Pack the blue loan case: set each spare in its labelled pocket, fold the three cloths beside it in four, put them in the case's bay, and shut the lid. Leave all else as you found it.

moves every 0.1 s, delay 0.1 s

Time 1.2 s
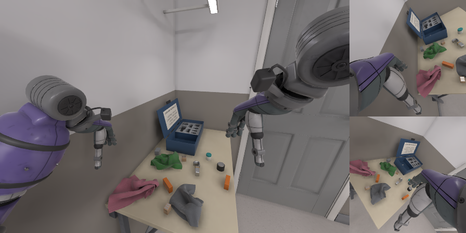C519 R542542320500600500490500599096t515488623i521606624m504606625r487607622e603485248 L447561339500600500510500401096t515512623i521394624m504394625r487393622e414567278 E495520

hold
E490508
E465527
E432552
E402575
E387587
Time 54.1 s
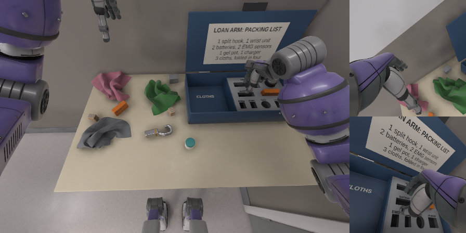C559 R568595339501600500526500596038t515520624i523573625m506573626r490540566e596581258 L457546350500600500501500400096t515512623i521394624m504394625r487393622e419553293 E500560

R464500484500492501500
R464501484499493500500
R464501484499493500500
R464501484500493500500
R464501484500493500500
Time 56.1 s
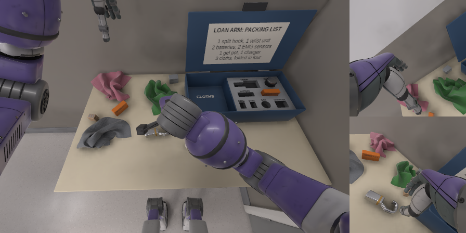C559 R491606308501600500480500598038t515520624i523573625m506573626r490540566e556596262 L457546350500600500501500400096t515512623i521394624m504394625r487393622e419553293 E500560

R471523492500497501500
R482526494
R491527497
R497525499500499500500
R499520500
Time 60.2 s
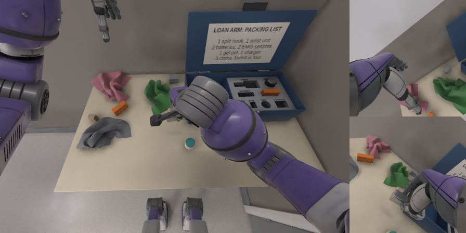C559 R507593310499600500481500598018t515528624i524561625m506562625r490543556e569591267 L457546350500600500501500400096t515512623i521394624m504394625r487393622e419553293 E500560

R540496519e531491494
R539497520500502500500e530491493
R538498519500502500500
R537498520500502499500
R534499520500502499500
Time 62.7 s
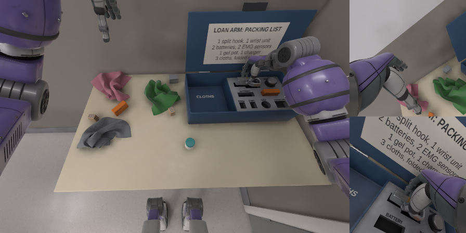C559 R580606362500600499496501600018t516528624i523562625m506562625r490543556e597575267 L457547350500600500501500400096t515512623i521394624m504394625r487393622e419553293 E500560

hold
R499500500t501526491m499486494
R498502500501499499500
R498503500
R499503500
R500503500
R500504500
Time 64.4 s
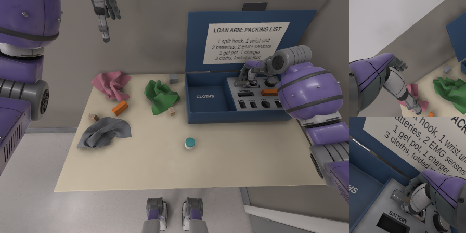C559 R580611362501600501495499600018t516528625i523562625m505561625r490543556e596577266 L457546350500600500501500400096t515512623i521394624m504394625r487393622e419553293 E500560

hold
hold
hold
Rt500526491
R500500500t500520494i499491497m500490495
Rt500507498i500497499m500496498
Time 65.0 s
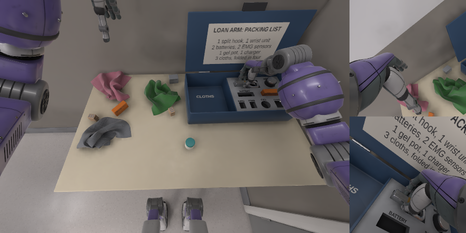C559 R580611362500600500495500600018t515528625i523562625m505561625r490543556e596577266 L457547350500600500501500400096t515512623i521394624m504394625r487393622e419553293 E500560

Rt500499500i500501500m500501500
Rt500499500i500502500m500501500
Rt500499500i500502500m500502500
Rt500498500i500502500m500503500
Rt500496500i500505500m500507500r500499502
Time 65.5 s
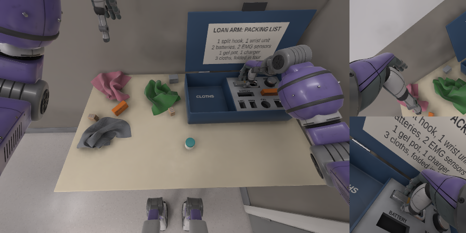C559 R580611362500600501495499600023t515525625i523564626m505563626r490543556e596577266 L457546350500600500501500400096t515512623i521394624m504394625r487393622e419553293 E500560

Rt500497500m500508500r500499505
Rt500500499m501508500r500497506
Rt500502500m501508500r500498506
Rt500502500r500499505
Ri501500500m501507500r500500504
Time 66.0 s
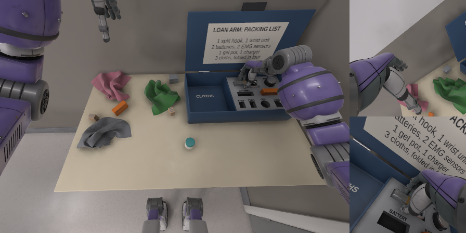C559 R580611361501600501495499600029t515524624i523569626m506567625r490540563e596577265 L457546350500600500501500400096t515512623i521394624m504394625r487393622e419553293 E500560

Rm501507501
R500496502
R499492502
R500488501m500505501
R500486500
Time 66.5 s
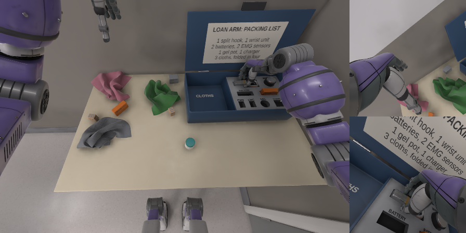C559 R580609362500600501495499600031t515525625i524569626m507572625r490540566e597576266 L457547350500600500501500400096t515512623i521394624m504394625r487393622e419553293 E500560

R499484500m499499501
R498483500m499496500
R496483499m500495500
R495485498
R495488498
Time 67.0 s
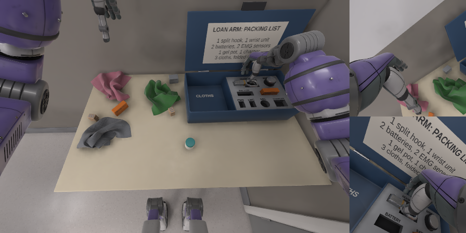C559 R579600361501600500495500600030t515525625i524569626m506570626r490540566e597574268 L457547350500600500501500400096t515512623i521394624m504394625r487393622e419553293 E500560

R496491499
R498496499
hold
hold
R493500498t500498500i500502500m500502500
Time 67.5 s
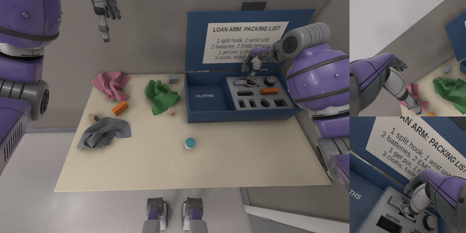C559 R577597361501600500495500600029t515525625i524569626m507569626r490540566e597573268 L457547350500600500501500400096t515512623i521394624m504394625r487393622e419553293 E500560

R484500495t500493500i500507500m500507500
R476500492500499499500
R470499491
R466498491500498499500
R462499491500498499500
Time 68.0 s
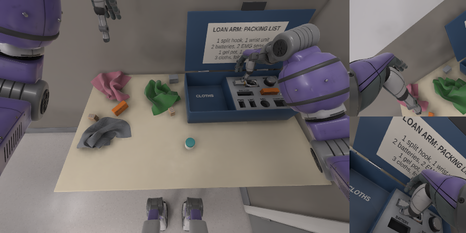C559 R566597357502600501494500600042t515518625i524576626m507576626r490540566e594576269 L457547350500600500501500400096t515512623i521394624m504394625r487393622e419553293 E500560

R462499492500499499500
R461499493500499499500
R462499495500498498500
R463500497
R461500498500498499500
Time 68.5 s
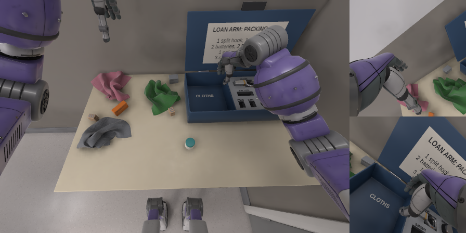C559 R546596354504600501491500600043t515518625i524576626m507576626r490540566e584580273 L457546350500600500501500400096t515512623i521394624m504394625r487393622e419553293 E500560

R460500499500498498500
R457501501
R455501502500499498500
R454502503500498497500
R455502504500498497500
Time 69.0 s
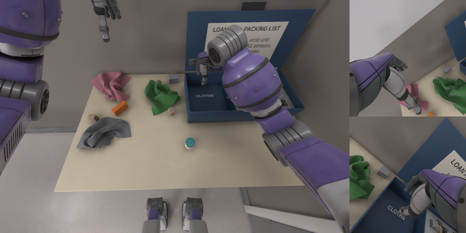C559 R524596354508600501488500599043t515518625i524576626m507576626r490540566e569580281 L457547350500600500501500400096t515512623i521394624m504394625r487393622e419553293 E500560

R456503505501498498500e472493516
R460503506501499498500e479487517
R469503508501499498500e482487514
R476504509500498498500e482492510
R483508512e484495507
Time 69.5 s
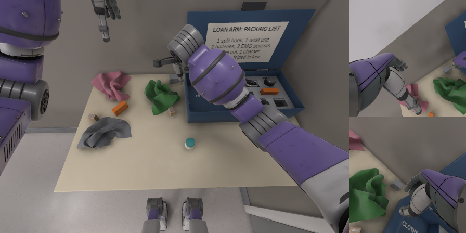C559 R504598357513599502486500599043t515518625i524576626m507576626r490540566e556576289 L457547350500600500501500400096t515512623i521394624m504394625r487393622e419553293 E500560

R488511516
R491514524501499500500
R492519529
R494521532
R496522533
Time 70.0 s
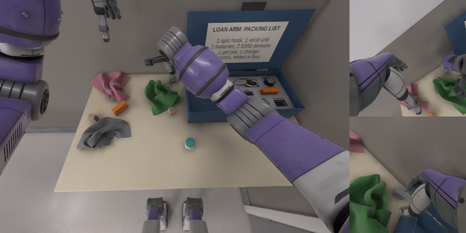C559 R498606369514599502484500599043t515518625i524576626m507576626r490540566e547571292 L457546350500600500501500400096t515512623i521394624m504394625r487393622e419553293 E500560

R498519529
R499514521e489486508
R500508511
hold
R500500500500499500500
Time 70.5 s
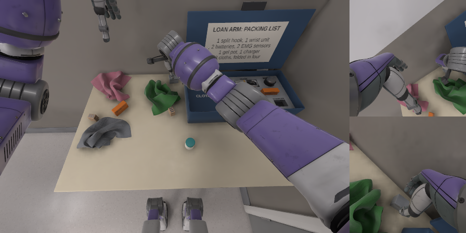C559 R497613380514599502484500599043t515518625i524576626m507576626r490540566e541566295 L457546350500600500501500400096t515512623i521394624m504394625r487393622e419553293 E500560

hold
hold
hold
R501503500
R501505501
R501506501
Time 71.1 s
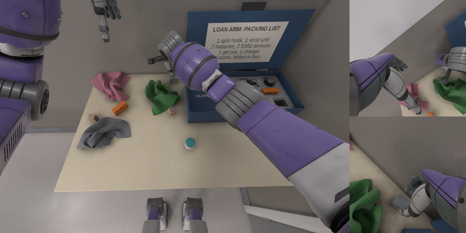C559 R497614380514599502483500599043t515518625i524576626m507576626r490540566e541566295 L457546350500600500501500400096t515512623i521394624m504394625r487393622e419553293 E500560

R500505500
R500506500
R500506500
R501506500
R501506500
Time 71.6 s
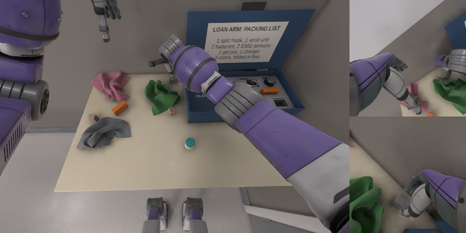C559 R497617380514599502483500599043t515518625i524576626m507576626r490540566e541566295 L457546350500600500501500400096t515512623i521394624m504394625r487393622e419553293 E500560

R501506500e503499501
R500506500e504497502
R501505500e503498501
R501505500e501499500
R502506500
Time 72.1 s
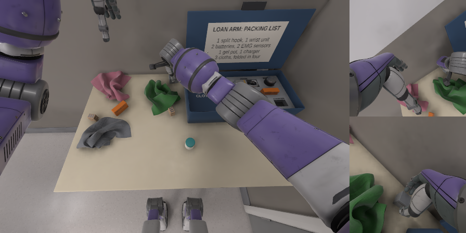C559 R497620380514599502483500599043t515518625i524576626m507576626r490540566e542566295 L457546350500600500501500400096t515512623i521394624m504394625r487393622e419553293 E500560

hold
hold
hold
Rt500506500i500495500m500495500
Rt500507500i500494500m500494500
Ri500494500m500494500
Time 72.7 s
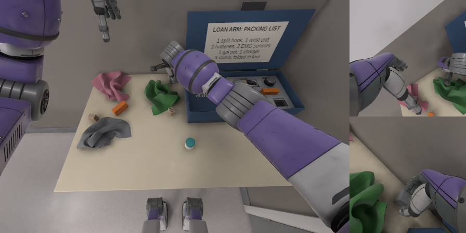C559 R498621380514599502483500599038t515520625i524574626m507574626r490540566e542566295 L457546350500600500501500400096t515512623i521394624m504394625r487393622e419553293 E500560

Rt500505500i500494500m500494500
Rt500505500i500494500m500494500
Rt500500499i499498499m500498499
Rt500507498i499497499m499497498
Rt501514496i499495498m499495497r500500497
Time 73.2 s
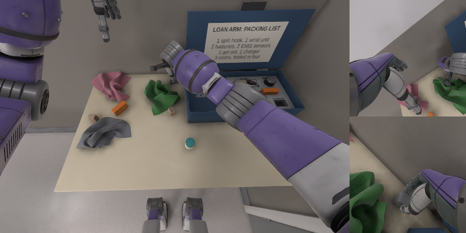C559 R498621380514599502483500599029t515523625i524568626m507568626r490540566e542566295 L457546350500600500501500400096t515512623i521394624m504394625r487393622e419553293 E500560

Rt501520495i499492498m499492497
Rt501518496r500500497
Rr500500497
Ri499491498
Rr500500497
hold
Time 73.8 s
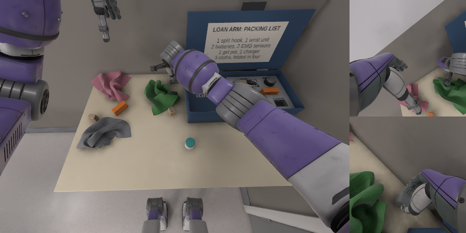C559 R498621380514599502483500599027t515526624i524568625m506568625r490540560e542566295 L457546350500600500501500400096t515512623i521394624m504394625r487393622e419553293 E500560

Rr500501497
R499497500
R498491500
R497483499r500501498
R497476497
R498472494
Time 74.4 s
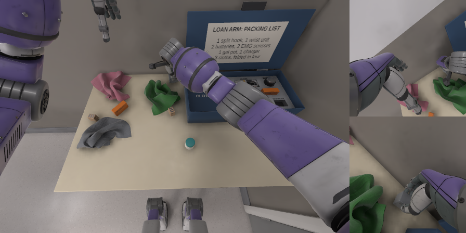C559 R497616379514599502483500599027t515526624i524568625m506568625r490542557e543565296 L457546350500600500501500400096t515512623i521394624m504394625r487393622e419553293 E500560

R500470488
R501471481500501500500
R502472474
R504475470
R505478469499501500500
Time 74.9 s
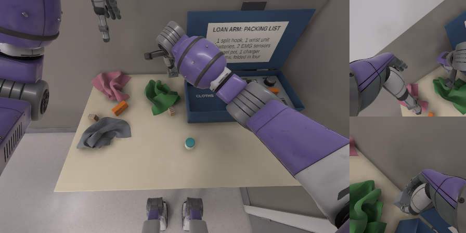C559 R497601370514599503484499599027t515526624i524568625m506568625r490542556e551567295 L457547350500600500501500400096t515512623i521394624m504394625r487393622e419553293 E500560

R506480469e517504496
R509484471499501500500
R514487472
R518490474499501500500
R519492477
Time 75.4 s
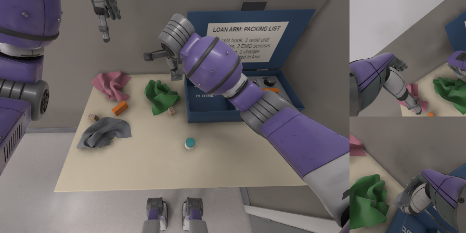C559 R503592355513599503485499599027t515526624i524568625m506568625r490542556e561571292 L457547350500600500501500400096t515512623i521394624m504394625r487393622e419553293 E500560

R517496481499501500500
R512498487
R506500494
hold
R500500500
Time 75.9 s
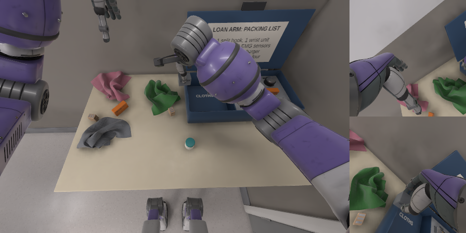C559 R509590348513599502486500599027t515526624i524568625m506568625r490542556e567573289 L457547350500600500501500400096t515512623i521394624m504394625r487393622e419553293 E500560

hold
hold
R502499501
R508497503
R515495506e504504496
R523494508e504509492
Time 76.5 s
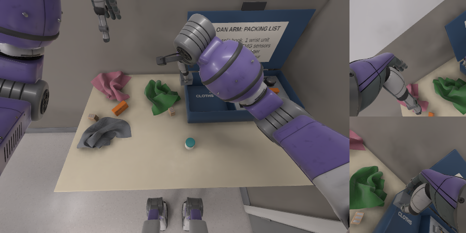C559 R512589349513599502486500599027t515526624i524568625m506568625r490542556e568573288 L457547350500600500501500400096t515512623i521394624m504394625r487393622e419553293 E500560

R530495509e506510489
R539495510e509510487
R547496509e510512485
R555498507500500499500e512514482
R562499505e513514480
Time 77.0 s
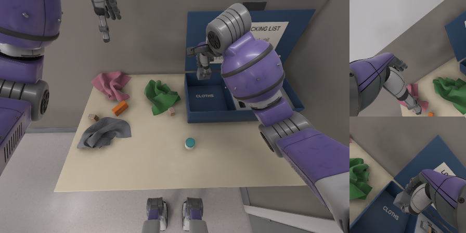C559 R535587354513599501486500599027t515526624i524568625m506568625r490542556e573579281 L457547350500600500501500400096t515512623i521394624m504394625r487393622e419553293 E500560

R565501501501501499500e513513479
R569504496e513513477
R572505491500502499500e512512477
R571506487500503500500t500517495m500493498r500501500e511510478
R570507483500503500500e511509478
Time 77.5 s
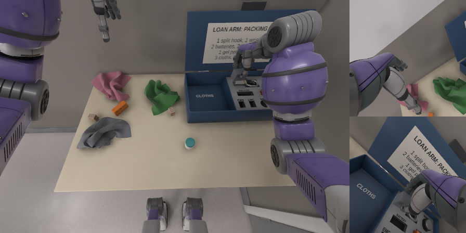C559 R571589351513599502489500599027t515526624i524568625m506568625r490542556e579586269 L457546350500600500501500400096t515512623i521394624m504394625r487393622e419553293 E500560

R564506480500503499500e509507480
R561506478e508506482
R553505477500502499500e507505485
R546505478499503499500e507504487
R537503480e506502490
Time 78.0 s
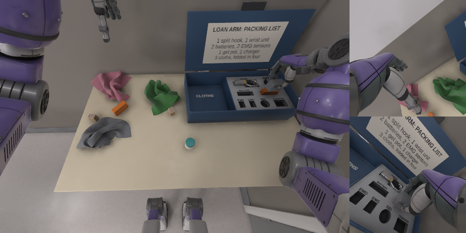C559 R602592340514599501493500600027t514526624i524568625m506569625r490543556e584589260 L457546350500600500501500400096t515512623i521394624m504394625r487393622e419553293 E500560

R528502484500502500500e504501492
R519502489e503501494
R511501494e502500497
hold
Rt502516496
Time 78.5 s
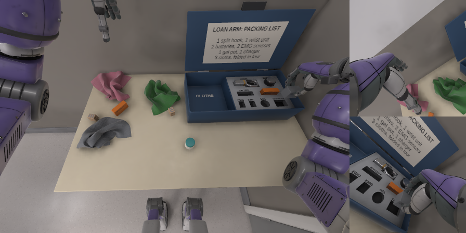C559 R611592335514599501495500600027t514526624i524568625m506569625r490543556e585589257 L457546350500600500501500400096t515512623i521394624m504394625r487393622e419553293 E500560

hold
hold
R501502500
R503505500
R505509499
R505511499
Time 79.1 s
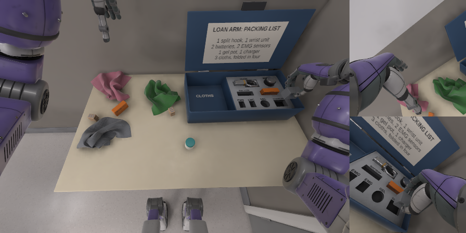C559 R612595335514599501495500600027t514526624i524568625m506568625r490543556e585589256 L457547350500600500501500400096t515512623i521394624m504394625r487393622e419553293 E500560

R504513500
R503513500500501499500
R502514500
R500513500t503516496
R500510500
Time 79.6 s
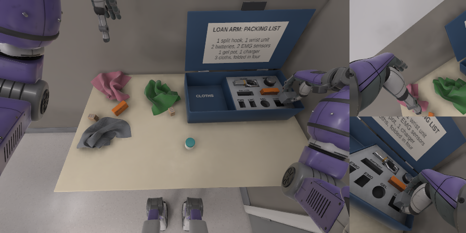C559 R614602335515599501496500600027t514526624i524568625m506568625r490543556e584591253 L457547350500600500501500400096t515512623i521394624m504394625r487393622e419553293 E500560

R500507500
R500504500
hold
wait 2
R499501500
R499502500
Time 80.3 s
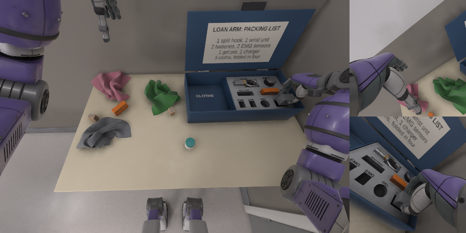C559 R614604335515599501496500600027t515526624i524568625m506568625r490543556e583592253 L457547350500600500501500400096t515512623i521394624m504394625r487393622e419553293 E500560

R499504500
R500504500
R500504500
R500504500
R500504500
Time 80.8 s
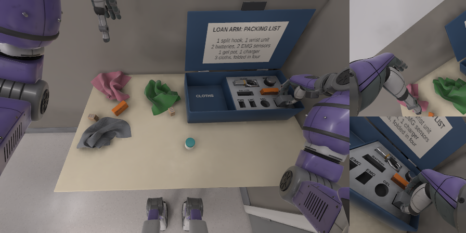C559 R613606335515599501496500600027t515526624i524568625m506568625r490543556e583592252 L457547350500600500501500400096t515512623i521394624m504394625r487393622e419553293 E500560

R500504500
R500504500
R500504500
R500504500
R500504500t501517496
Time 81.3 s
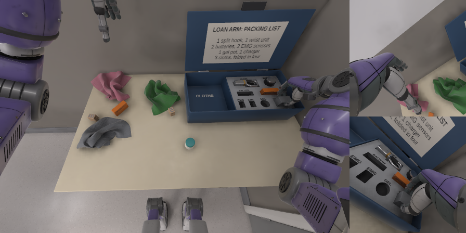C559 R613608335515599501496500600027t515526624i524568625m506568625r490543556e582593251 L457547350500600500501500400096t515512623i521394624m504394625r487393622e419553293 E500560

R500504500
R500504500
R500503500
R500502500
R500500500
